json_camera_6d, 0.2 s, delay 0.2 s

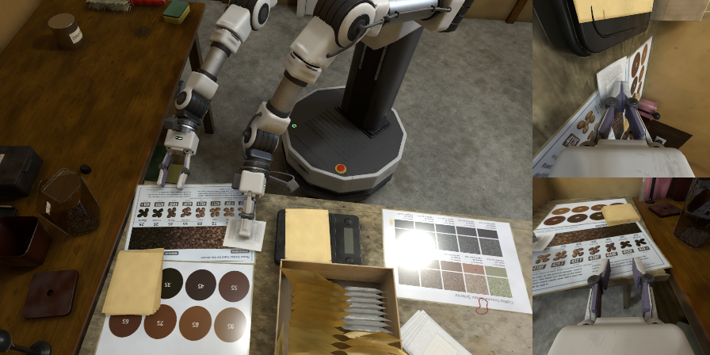R -238 12 912, -18 95 -27, -98 -16 10, 36. L -48 122 838, -16 98 -10, -8 -12 -99, 0. Camera 787, 0 -55 -84
{"right": {"position": [-0.238, 0.012, 0.912], "rotation": [-0.054, -0.282, -0.958, -0.982, -0.161, 0.103], "gripper": 0.036}, "left": {"position": [-0.048, 0.122, 0.838], "rotation": [0.984, 0.150, -0.098, -0.080, -0.117, -0.990], "gripper": 0.000}}

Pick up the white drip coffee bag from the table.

{"right": {"position": [-0.237, 0.016, 0.919], "rotation": [-0.049, -0.265, -0.963, -0.981, -0.168, 0.096], "gripper": 0.036}, "left": {"position": [-0.065, 0.100, 0.854], "rotation": [0.969, 0.207, -0.135, -0.111, -0.122, -0.986], "gripper": 0.000}}
